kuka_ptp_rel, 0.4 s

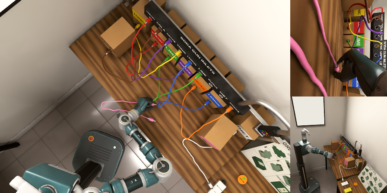R joints 64 52 -101 109 -2 -81 56, 559 -271 15, 27 -70 -66, 96 24 14, 15, tips 14 26 124, 15 69 125, 6 43 74, -10 41 66, -22 39 59. Torso joints 729. Base. Camera 480 -250 1338, 8 2 -100, 35 -94 1

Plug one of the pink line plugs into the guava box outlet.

PTP_REL {A1 -0.05, A2 -0.01, A3 -0.02, A4 -0.11, A5 -0.03, A6 0.11, A7 0.05}
GRIP(10.2)
SET_thumb({thumb_x 0.5, thumb_y 3.0, thumb_z 0.8})
SET_index({index_x -0.3, index_y -5.4, index_z 0.1})
